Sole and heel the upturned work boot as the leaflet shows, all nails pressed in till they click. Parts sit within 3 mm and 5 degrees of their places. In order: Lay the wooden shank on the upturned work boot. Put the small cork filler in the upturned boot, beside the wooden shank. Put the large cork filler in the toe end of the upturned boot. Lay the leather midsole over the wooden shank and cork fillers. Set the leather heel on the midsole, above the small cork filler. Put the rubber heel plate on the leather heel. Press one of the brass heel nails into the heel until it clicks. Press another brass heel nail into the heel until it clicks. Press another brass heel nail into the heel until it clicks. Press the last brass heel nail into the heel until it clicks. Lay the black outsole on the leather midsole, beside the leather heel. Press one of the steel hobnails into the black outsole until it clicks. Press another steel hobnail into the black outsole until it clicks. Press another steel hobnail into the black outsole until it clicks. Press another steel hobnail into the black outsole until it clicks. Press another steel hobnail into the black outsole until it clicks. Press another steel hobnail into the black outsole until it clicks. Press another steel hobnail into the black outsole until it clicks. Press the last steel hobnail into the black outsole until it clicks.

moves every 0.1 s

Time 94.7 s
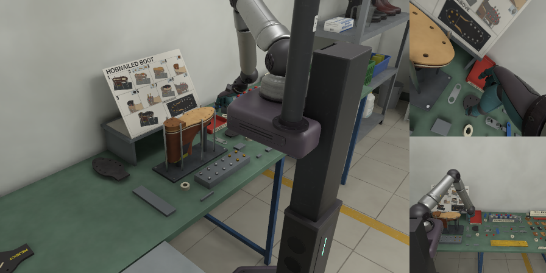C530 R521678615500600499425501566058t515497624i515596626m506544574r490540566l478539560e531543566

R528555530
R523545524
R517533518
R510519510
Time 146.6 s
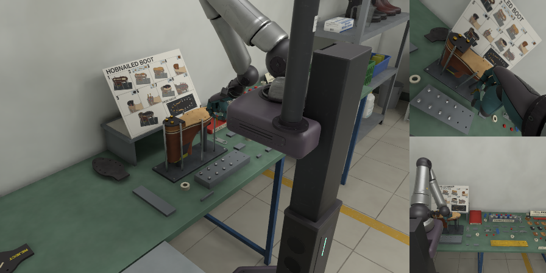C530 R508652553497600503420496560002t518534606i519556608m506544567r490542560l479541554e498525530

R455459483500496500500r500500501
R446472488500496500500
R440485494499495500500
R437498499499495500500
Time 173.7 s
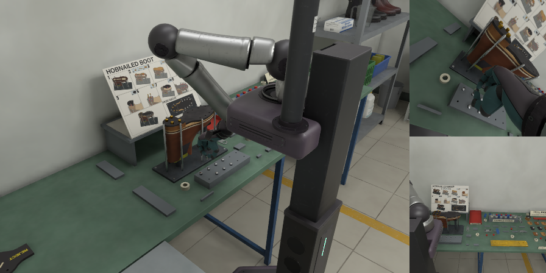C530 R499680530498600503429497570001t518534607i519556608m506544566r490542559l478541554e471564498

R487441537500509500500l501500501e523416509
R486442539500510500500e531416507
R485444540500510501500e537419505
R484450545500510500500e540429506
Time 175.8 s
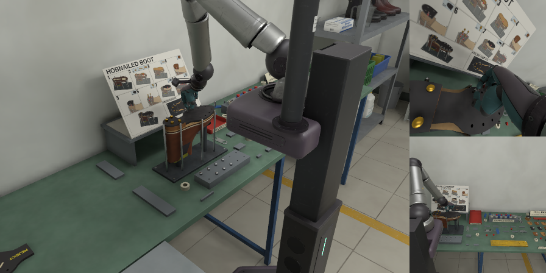C530 R479655578499600503453497588001t518534607i519556608m506544568r490542561l479540554e490525516

R501504500
R501503501
R501502501
hold
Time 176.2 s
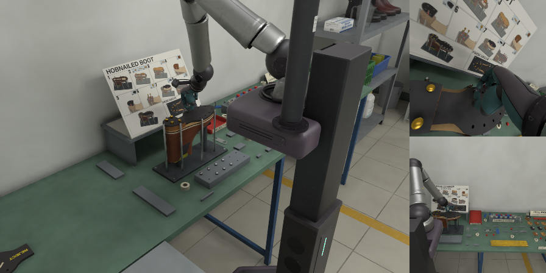C530 R479656578499600503453497588001t518534606i519556608m506544568r490542561l479540554e489526516

hold
Rt500502499
Rr500500499
Rt500503498m500500499l500500499
Rt500509495i502490495
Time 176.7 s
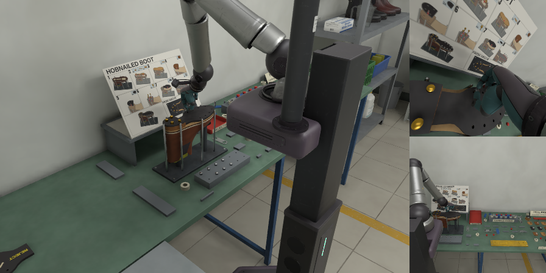C530 R478656578499600503453497588001t518534606i519556608m506544568r490542560l479540554e489526516

Rt502517490i504483489
R502502500t503524483i505477482m500500498r499501498
R502503499m500501497l500501498
R502506499t504525482i506476481r500501497
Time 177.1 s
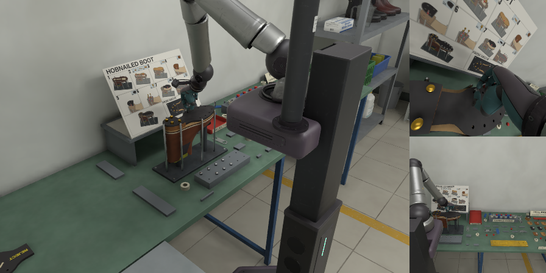C530 R478656578499600503453497588001t517534606i519557608m507544565r490542558l478541553e489527517

R502508499m500501498
R502510499
R503511499
R503514499500500500500
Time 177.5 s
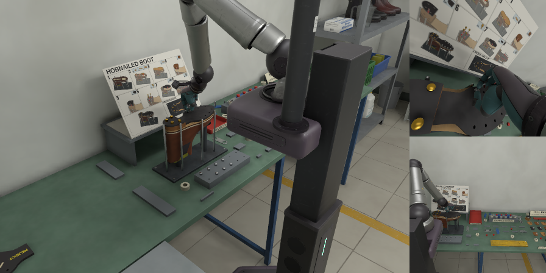C530 R479657578498600503453496588001t517535606i519557608m507545563r490543557l478541552e489528517

R503516499
R503515499
R504513499
hold
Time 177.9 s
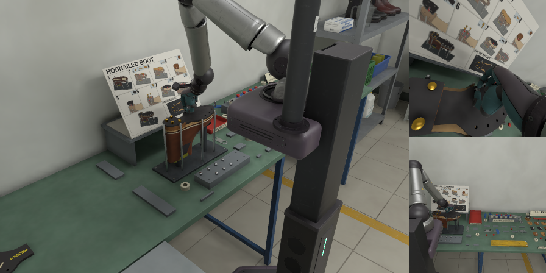C530 R478659578497600504453495588001t517535605i518558607m507545563r490543557l478541552e487530517

hold
R502506500
R501501500t503519489i504480488l500500499
R501499500t501507497i501492497l500500499
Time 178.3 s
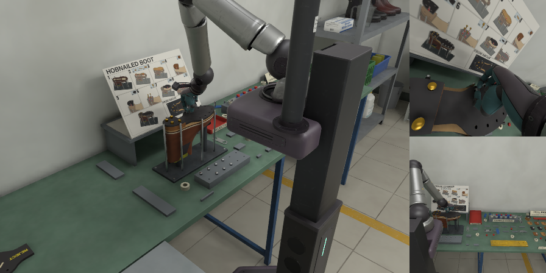C530 R478659578498600503453496588001t517535606i519558608m507545563r490543556l478541551e488529517

R501496500t500499500i500501500l500500501e500497496
R502487499t500496501i500503500l500500501
R504477497t500495500i499505499
R510475489500499500500i499505500m500499502r500499502l500500501
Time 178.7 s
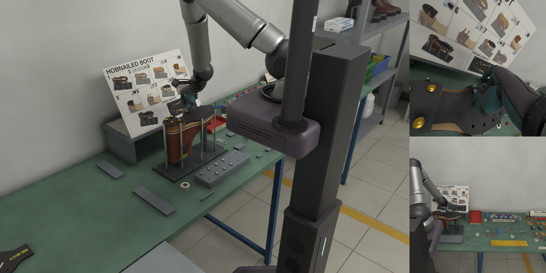C530 R479654578498600503453496588007t517531606i518561607m507545563r490543556l478541552e489526515

R519482479500497500500m500499505l501498503
R528494467500495500500m500500506r500498506l500499503
R536503458500493501500m500500506r500499504l501498503
R540509452500492500500t501500501m500500505l501498503e492507493
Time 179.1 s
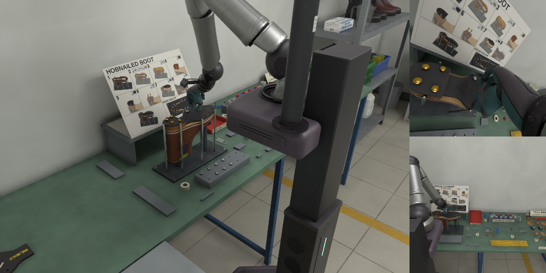C530 R488652567498600503448496585009t517530606i518564607m507544570r490541562l478539556e492521512

R540510452500493500500m500500502r500500502l501499503e489512495
R534507459500494500500m500500502e489513496
R526505467499495500500r500500502e491511498
R520505474499496500500r500500502l500500502
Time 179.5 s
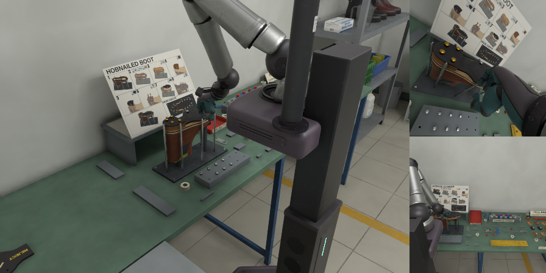C530 R499655554498600503442496582009t518530607i518564607m507544573r490541564l479539558e488525510

R516509477499496500500m500499501
R514523477500495500500r500500502
R513539477500494500500
R513553476500493500500
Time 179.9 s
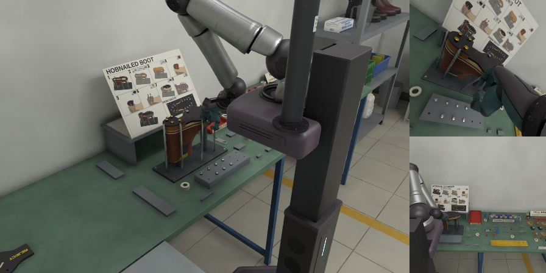C530 R503663546498600503438497578008t518530607i518564607m507543574r490541566l479539560e482535511

R512559477500493500500e473585512
R512561477500492501500e477587507
R512561477500492501500
R512560477500492501500
